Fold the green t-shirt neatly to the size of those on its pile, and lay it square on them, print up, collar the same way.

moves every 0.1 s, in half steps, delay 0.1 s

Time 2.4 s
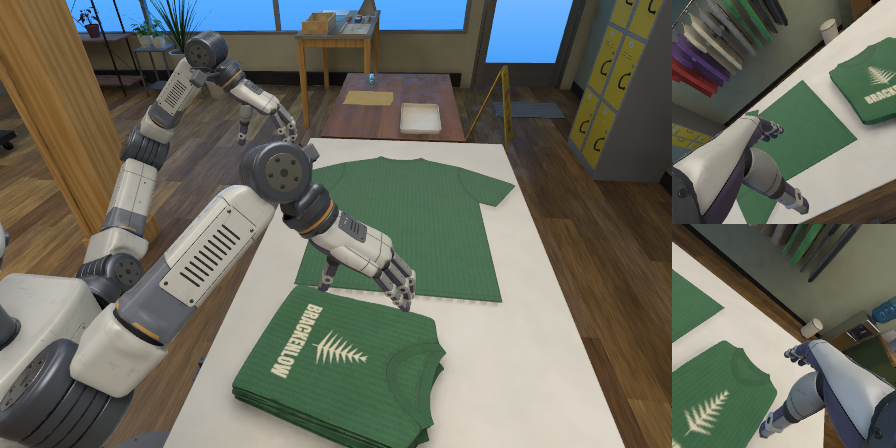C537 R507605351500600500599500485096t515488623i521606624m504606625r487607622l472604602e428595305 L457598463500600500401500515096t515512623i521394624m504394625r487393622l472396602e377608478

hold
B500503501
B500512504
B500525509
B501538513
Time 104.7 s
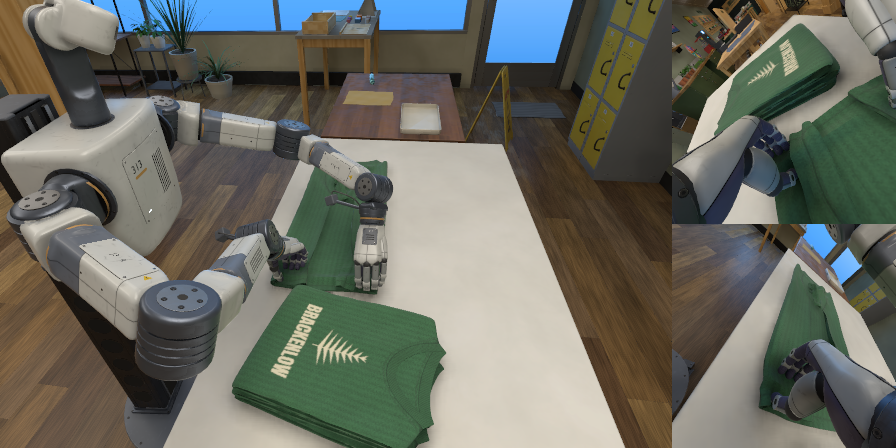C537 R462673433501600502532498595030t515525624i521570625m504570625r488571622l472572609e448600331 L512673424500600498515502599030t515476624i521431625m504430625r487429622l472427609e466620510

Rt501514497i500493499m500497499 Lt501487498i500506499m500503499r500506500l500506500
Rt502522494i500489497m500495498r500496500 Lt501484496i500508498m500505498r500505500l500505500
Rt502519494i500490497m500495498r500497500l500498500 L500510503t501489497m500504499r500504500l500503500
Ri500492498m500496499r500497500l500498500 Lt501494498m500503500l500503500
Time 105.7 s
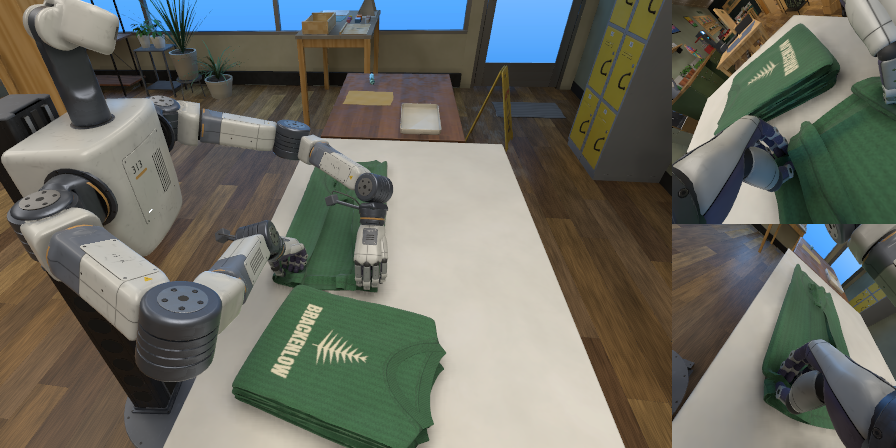C537 R462674433501600502532498595007t516539622i521561624m504563624r488561622l472563609e448600330 L512673424500600498515502599013t516465623i521438625m504436625r487440622l472438609e466620510

Rt499492502i500501501m500499501r500503500l500502500 Lt499504501m500501500r500497500l500497500
Rt500497501m500502501r500499500l500499500 Lt500499500i500502500r500501500l500501500
Rt500505499i500498499m500500501r500499500 L500510503t501492498i500506499m500502500
Rt501510498i500496499m500499500 Lt501485495i500509498m500504499
Rt501510497i500495498r500499500 Lt501484495i500510497m500504499r500502500l500502500
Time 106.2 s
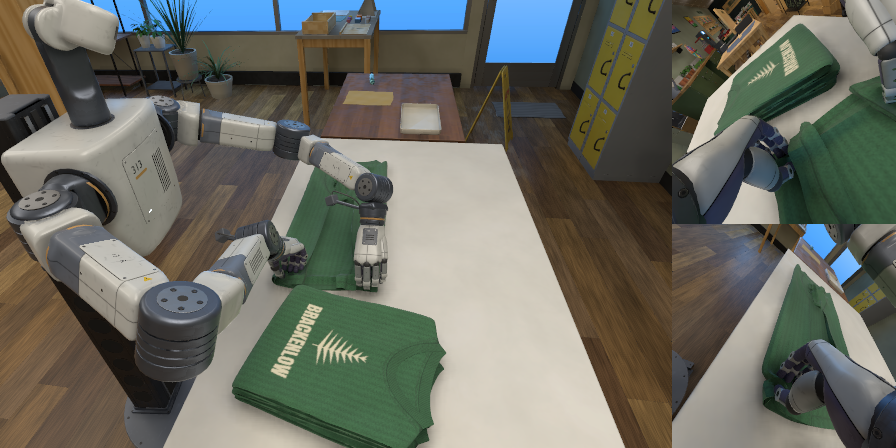C537 R462674433501600502532498595009t515537622i521561625m504563624r488560622l472562609e448600330 L512673424500600498515502599011t516464623i521439625m504437625r487440622l472438609e466620510

Rt502514494i500491497m500496498r500499500 Lt502484493i499510496m500505498r500502500l500502500
Rt502514494i500490497m500496499r500498500l500499500 Lt502485494i499510497r500502500
Rt502514494m500496499r500499500 Lt502484493i499511496m500505498r500502500l501502500
Ri499490497 Lm500504499
Rt502514494i499489496m500497499r500499500l500499500 L502510501t502483493i500511496m500504499r500502500
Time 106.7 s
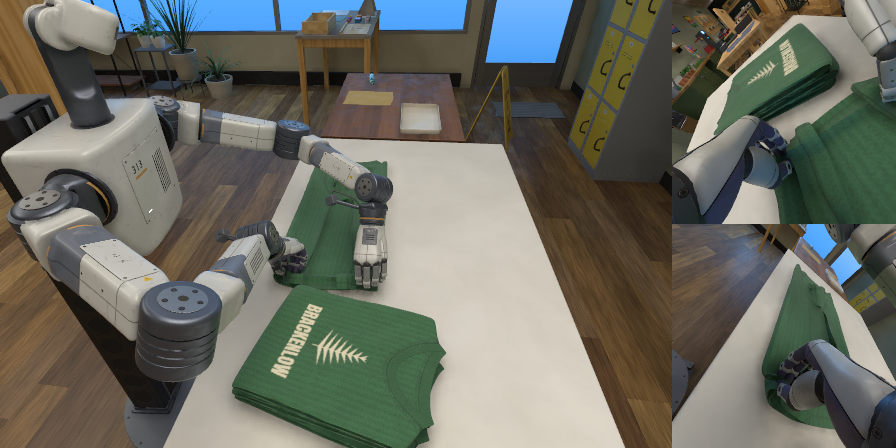C537 R462674433501600502532498595000t516544621i521559624m504560624r488558622l472561609e448600330 L512674425500600498515502599003t516459622i521442624m504440624r487442622l472441609e466620510

Rm500497499 Ll500501500
Rt502515493l500498500 Li499512496m500505499
Rm500497499r500499500 Lt502483493r500502499l500501500
Ri500488496 Lt502482493i499513496l500501500
Lm501505498r500502500l500501500
Ri499488496 Lt502481492i500513495r500502500l500502500
Rr500499500 Li499514495m500506498r500503500
Rm501497499 Li499514495m500506498
L500512500
Lt502480492l500501500
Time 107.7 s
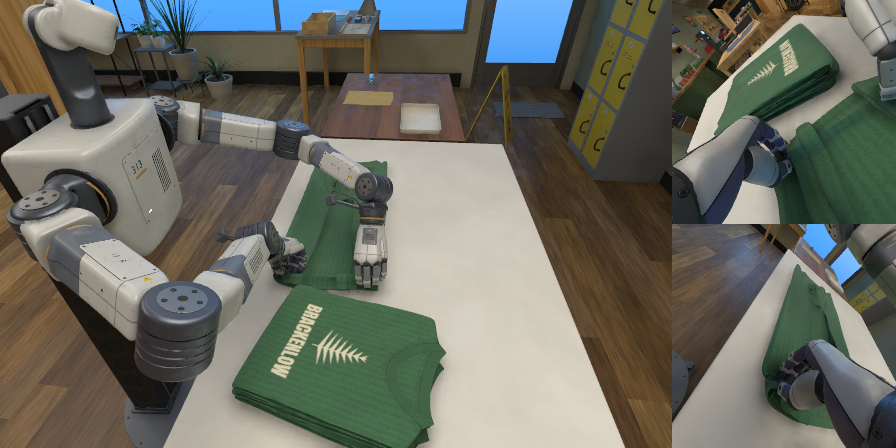C537 R462674433501600502532498595000t515545621i521559624m504559623r488557622l472558609e448600330 L512673425500600498515502599002t516459623i520442625m504442625r487446622l472445609e466620510

Lt502480491
R502504497m500497499 L502508501t502479491i500514495m500506498
R501496496 L501500498
R502488494 L501492498r501502499
R501478496 L500482497500502500500i499515494m501507497l500501500
R499470494 L499472494t502479491i498515494
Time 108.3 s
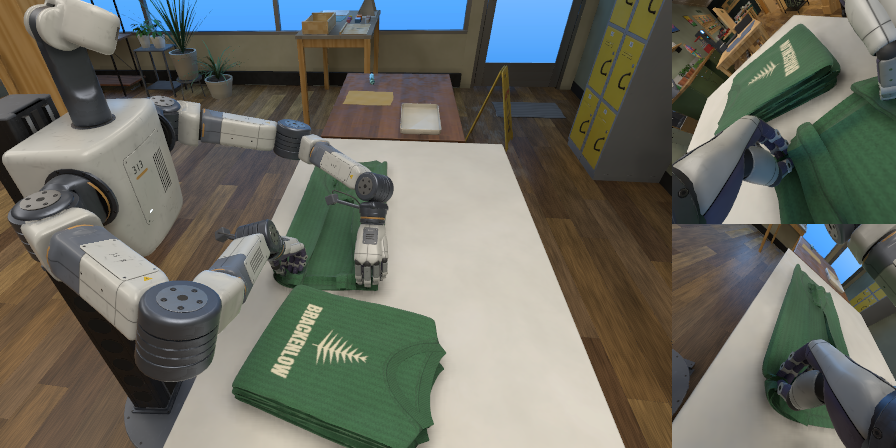C537 R462673432500600502532498595000t515545621i520559625m504559624r488556622l472558609e447599330 L512673424499600499515502599001t516459623i522443626m504443625r487446622l472446609e466619510

R498466496 L499466494r500502500
R499464494 L500464493
R500464493 L500462493
R500462490497502500500 L499462492
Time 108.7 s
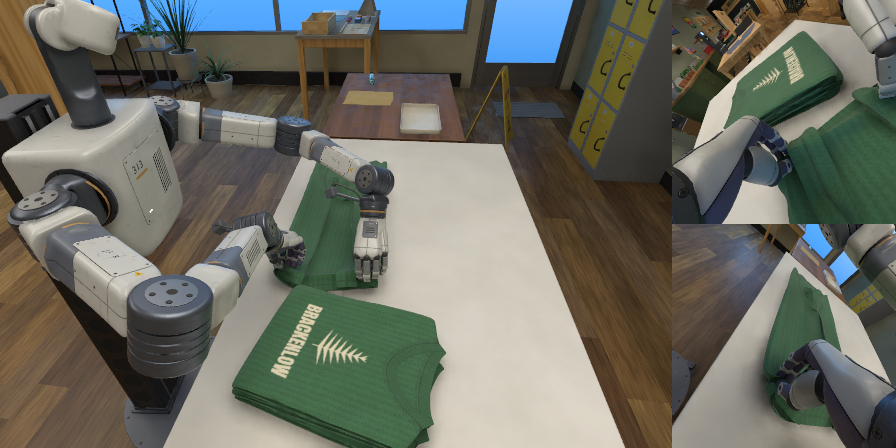C537 R462666431500600501532499595000t515545621i520559625m504559624r488556622l472558609e446595329 L512667423500600498515502599001t516459623i520442626m505443625r487447622l472447609e467616510

R499460492 L497460490
R497458490 L497460488
R497458490500502500500 L498458489
R498460489 L498458489
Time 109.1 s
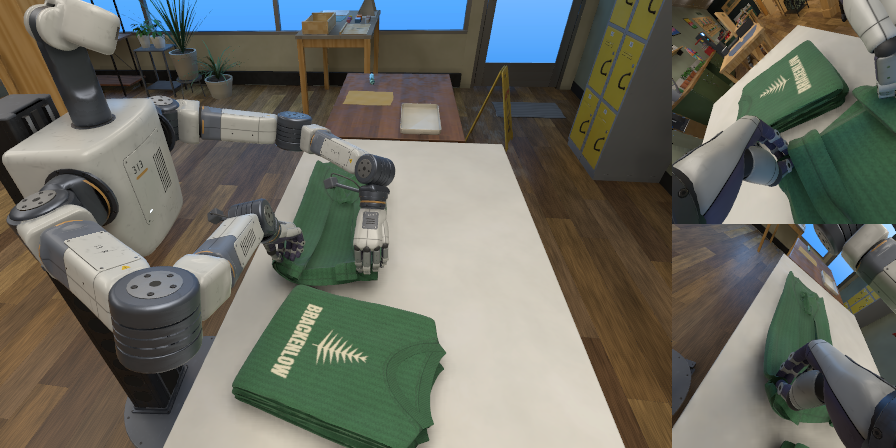C537 R462660430500600500533500594000t515545621i520559625m504559624r488556622l472558609e445589327 L512660422500600498516502599001t516459623i520442626m505443625r487448622l472447609e468612509

R498460489 L498460489497500500500
R499460487499502502500e485470489 L498460486
R499460487499504502500e486470492 L498462486
R498462489 L498462486
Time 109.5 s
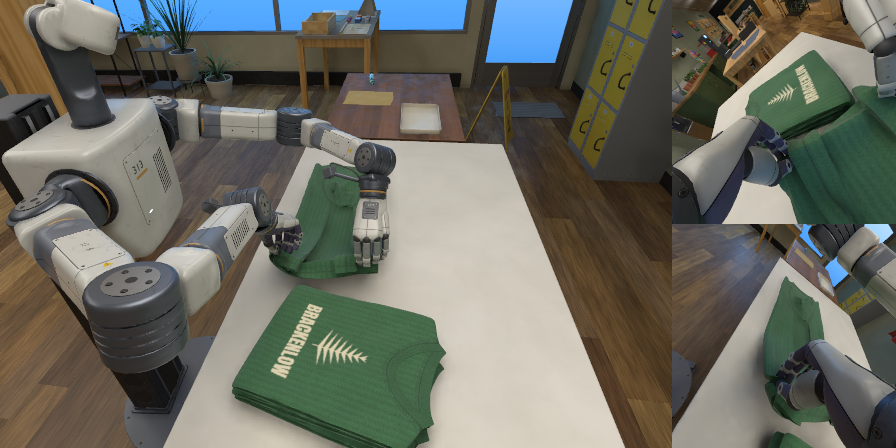C537 R461650427500600500534500594000t515545621i520559625m504559624r488556622l472558609e442585324 L511651419500600497515503599001t516459623i520442626m505443625r487448622l472447609e469609508

R497466488500504500500 L499466487
R498468486500504500500 L498468489497500500500
R499470487500504500500 L498470489
R497472490 L498472489
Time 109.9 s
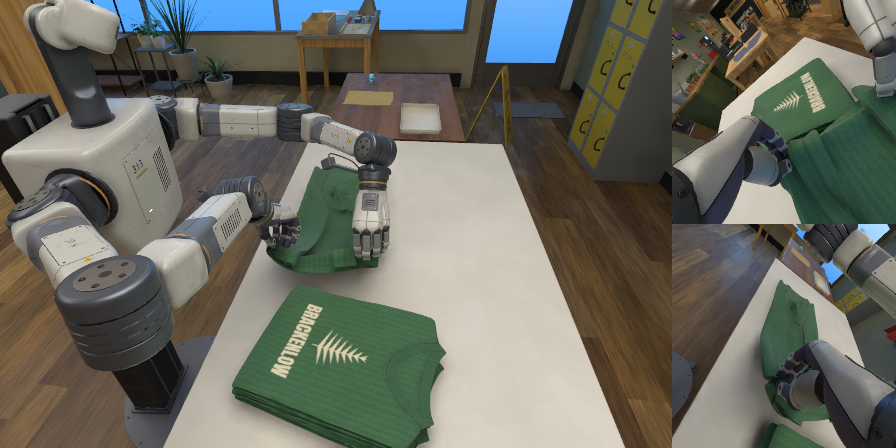C537 R461643425500600500537500593000t515545621i520559625m504559624r488556622l472558609e438580322 L511644417499600497516503599001t516459623i520442626m505443625r487448622l472447609e470605506

R499476492497502500500i500488496 L498476489
R499482492497502500500 L499484492
Rm500496499
Rt503515493i499488496
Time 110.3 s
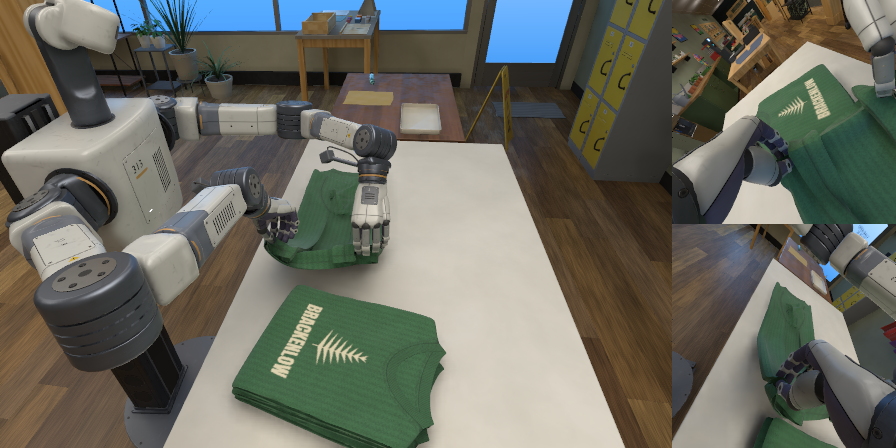C537 R461638423500600499538501592000t515545621i521559625m504559624r488556622l472558609e436578320 L510639415499600496516504599001t516459623i520442626m505443625r487448622l472447609e470603505

Rr500499500l500499500
Rt502516493i499487496
hold
Rm500496499r500499500l500499500
Rt503517493i499486495
Rm500495498r500499500l500499500
Rt503518492r500499500
Rr500499500l500499500 L500498500
Ri500485494r500499500
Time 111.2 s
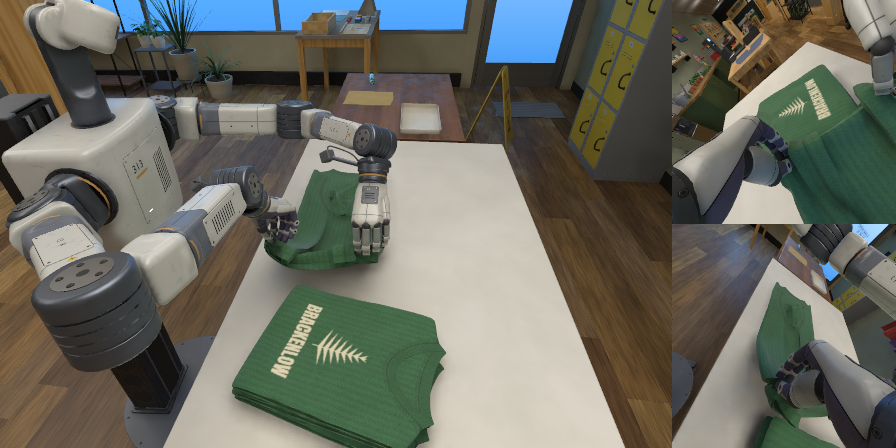C537 R461638423500600499538501592000t515545622i520559626m504558624r488554622l472556609e436578320 L510639415499600496516504599001t516459623i520442626m505443625r487448622l472447609e470603505

hold
L500500500
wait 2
R500492497 L500492497497500500500
R499484492500502500500 L499484492
R498476489 L498476489497500500500
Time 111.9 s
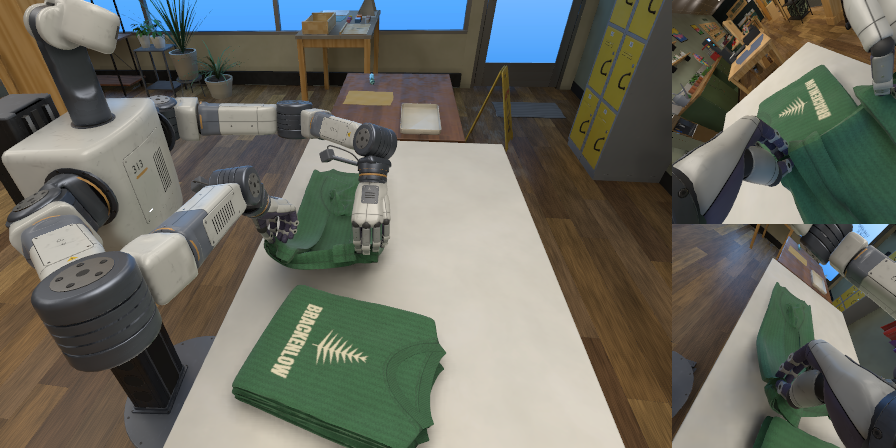C537 R461638422500600499538501592000t515545622i521559626m504558624r488553622l472555609e436578320 L510638414499600495516505599001t516459623i520442626m505443625r487448622l472447609e470602505

R496474485 L498474486497500500500
R496472485501502498500 L496470485
R497470483 L496468485497500500500
R497466483502502501500 L497464483497500500500
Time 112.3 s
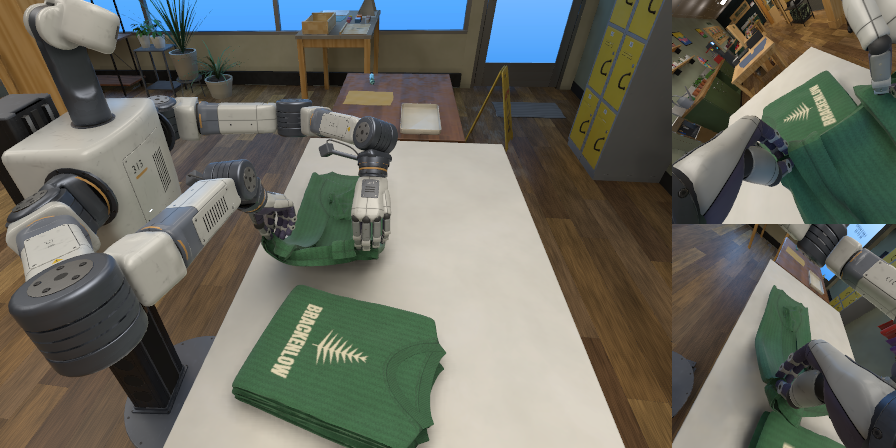C537 R460633420500600499540501592000t515545622i521559626m504558624r488553622l472555609e433577318 L510633412499600494515507599001t516459623i520442626m505443625r487448622l472447609e471600503

R496464482502502501500e475486487 L497464483496500502500
R497462480500504500500 L497462480494500501500
R497462480 L497462480
R497460480500502500500 L497458480496500499500
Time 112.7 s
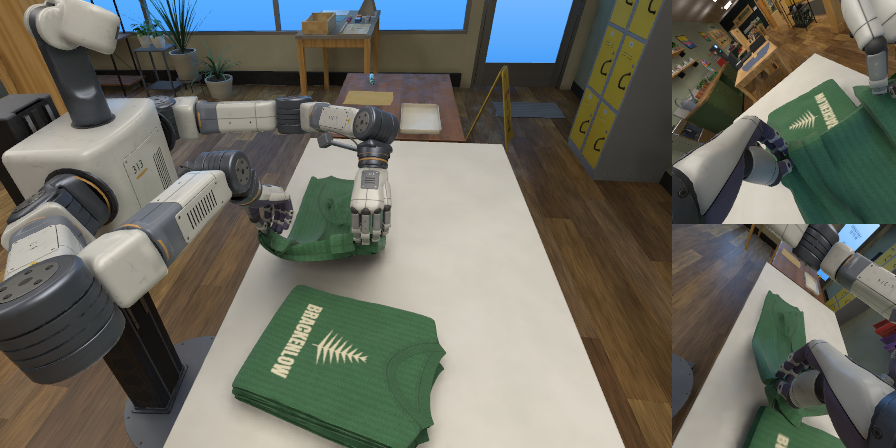C537 R460626416500600500541500591000t515545622i521559626m504558624r488553622l472555609e428574315 L510626408498600491515509598001t516459623i520442626m505443625r487448622l472447609e471597501

R495462479500502500500 L497460480
R495460479 L497460480496500502500
R495460479500502500500 L497458480496500502500
R497460480500504500500 L497458480494500501500
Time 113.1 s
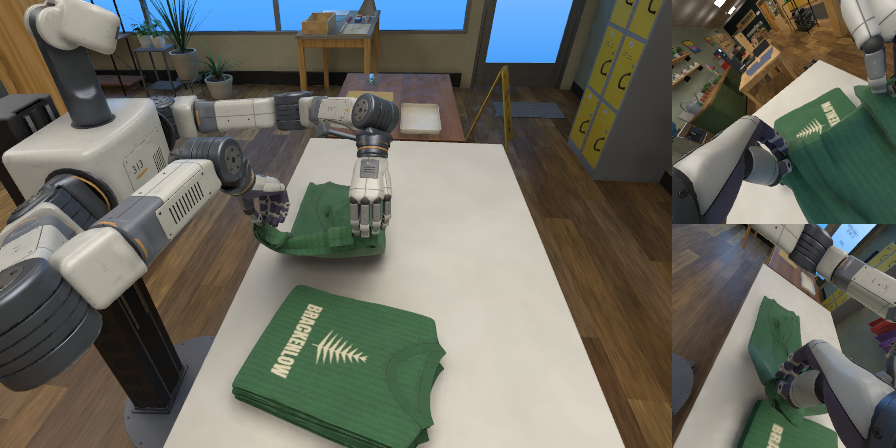C537 R459618412500600500543500590000t515545622i521559626m504558624r488553622l472555609e423573312 L509618404498599489515512598001t516459623i520442626m505443625r487448622l472447609e471593497

R498462479 L497460480
R497462480 L496462482496500499500
R497464480502502501500 L497464483
R497464483e489506492 L497464483497498500500
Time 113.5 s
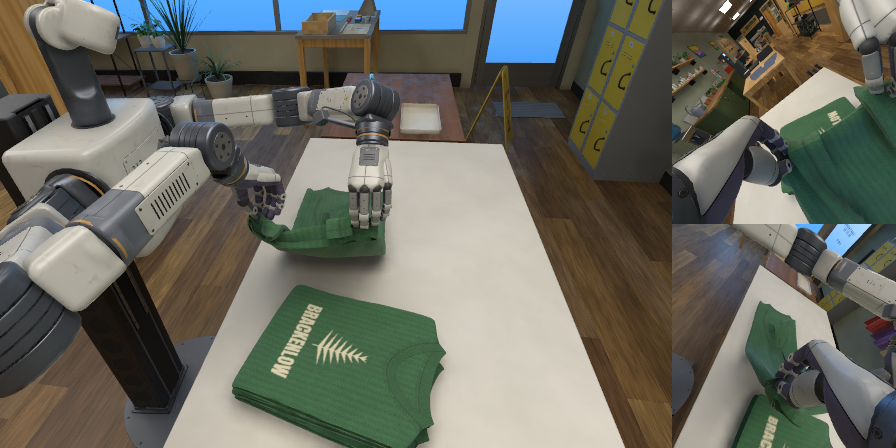C537 R458610408501600500544500590000t515545622i521559626m504558624r488553622l472555609e419572310 L508610401498599486515514598001t516459623i520442626m505443625r487448622l472447609e471590494

R497468483500502500500e495512494 L497466483497500500500
R497470483500502500500e498514496 L498470486497500500500
R498474486e498512496 L498472486497500500500
R497476488499502502500e501508498 L497474488497500500500
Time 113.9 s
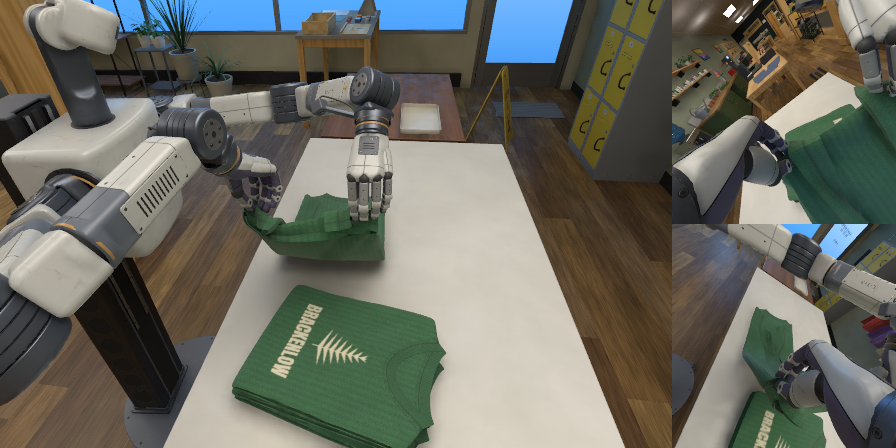C537 R458604405501600500546499589000t515545622i521559626m504558624r488553622l472555609e417574308 L508604397498599484515516597001t516459623i520442626m505443625r487448622l472447609e471586490

R497480490e501506498 L498478489497500500500
R499488494500502500500 L499488494
hold
hold
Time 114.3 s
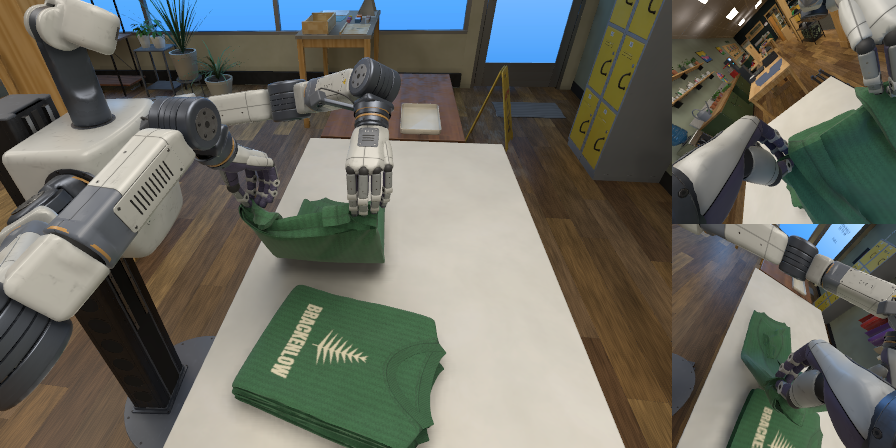C537 R457600403500600500547500588000t515545622i521559626m504558624r488553622l472555609e417576308 L507600395497598482515518597001t516459623i520442626m505443625r487448622l472447609e470584488

hold
hold
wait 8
R502500511 L502500511
R504502522500498500500 L504502522
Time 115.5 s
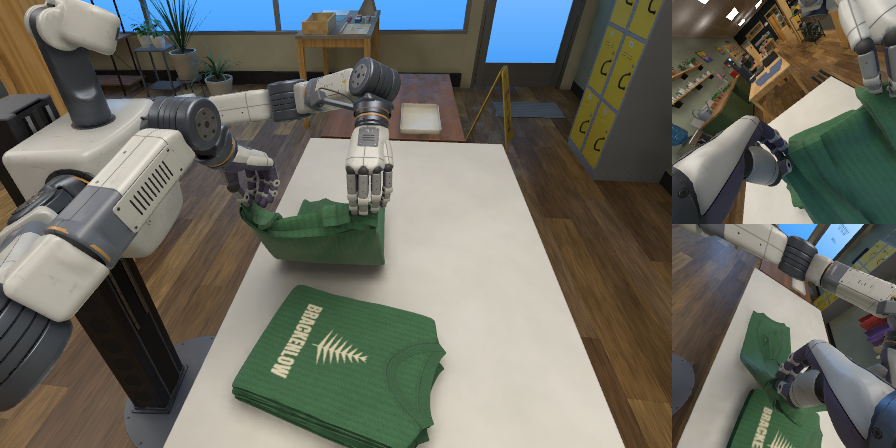C537 R457600403500600500547500588000t515545622i521559626m504557624r488553622l472555609e417576308 L507600395497598482515518597001t516459623i520442626m505443625r487448622l472447609e470584488

R506504532 L506504532
R506504536500498500500 L507506537
R506504539500498500500 L506506539
R506506539500498500500 L506506539
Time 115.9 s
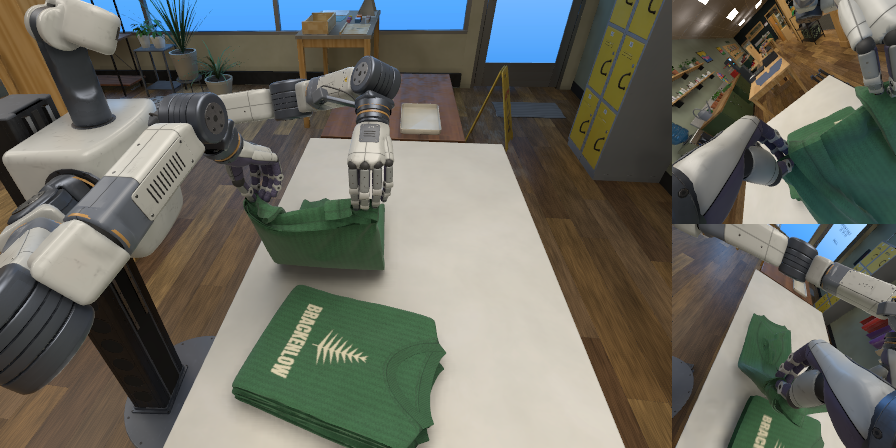C537 R458601409500600500546500589000t515545622i521559626m504557624r488553622l472555609e422574311 L509600402498598482515518597001t516459623i520442626m505443625r487448622l472447609e471585493

R508506540500496500500 L505506541
R508508543499496502500 L507508545
R508508547 L508510547
R506510549497498500500e537480537 L508510547
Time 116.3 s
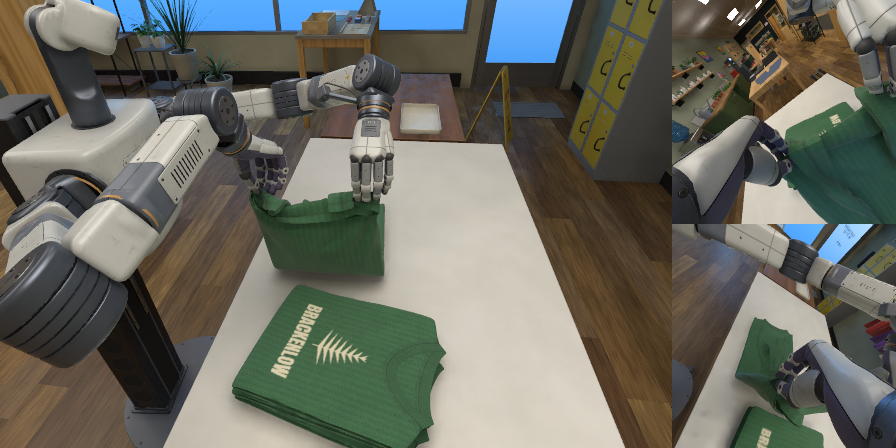C537 R459602416500600500544500590000t515545622i521559626m504557624r488553622l472555609e429572317 L510602409498598482515518597001t516459623i520442626m505443625r487448622l472447609e471587500

R508510550e536480539 L508510550
R508510550498496499500e537482544 L508510550
R508510553499496502500e539486545 L508512553502500501500
R509512556499496502500 L510512554
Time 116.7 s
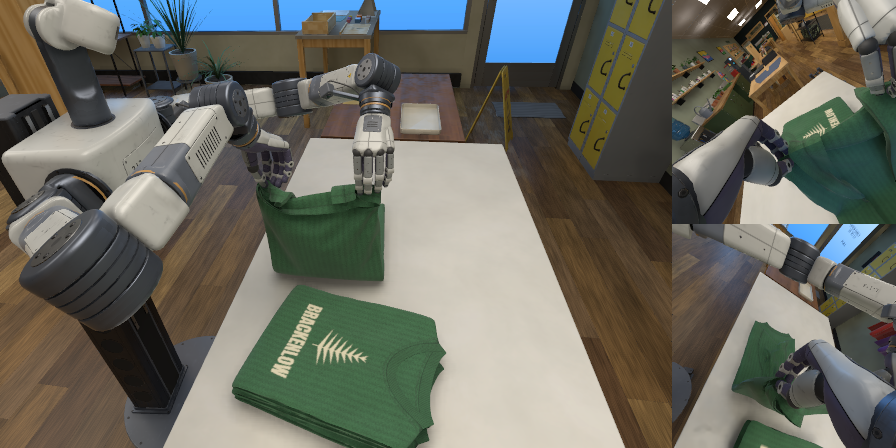C537 R461604427499600498542502591000t515545622i521559626m504557624r488553622l472555609e437568325 L511604420497598482515518597001t516459623i520442626m505443625r487448622l472447609e470589508

R510512557497496500500 L510514557
R508514557497496500500 L509514559
R509514559497496500500 L509514559
R509516559496496502500 L509514559497500500500
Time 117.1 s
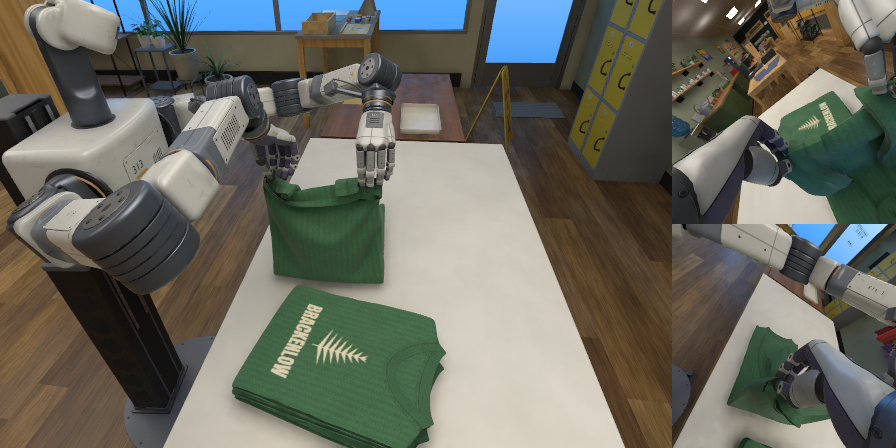C537 R463606439498600496539504592000t515545622i521559626m504557624r488553622l472555609e445566335 L513607431497598483515518597001t516459623i520442626m505443625r487448622l472447609e469591515

R510516561496496502500e533488563 L509516559
R511516563496496502500 L511518563497500500500
R510518564494496501500 L510520564497500500500
R510520561494496501500 L509522563494500501500
